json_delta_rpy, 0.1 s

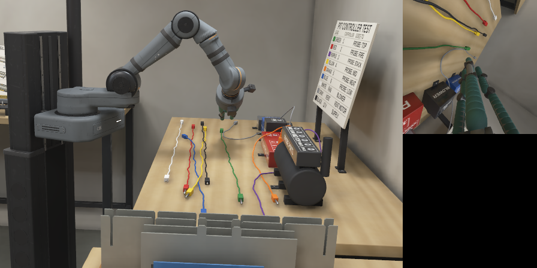R 470 407 960, -28 76 -59, -94 -10 31, 28. Base. Camera 1033 -1457 1347, -33 92 -23, 94 34 3

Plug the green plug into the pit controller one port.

{"arm": {"position": {"x": -7.5, "y": 11.2, "z": -6.6}, "rotation": {"roll": 1.1, "pitch": 2.3, "yaw": -1.7}}}
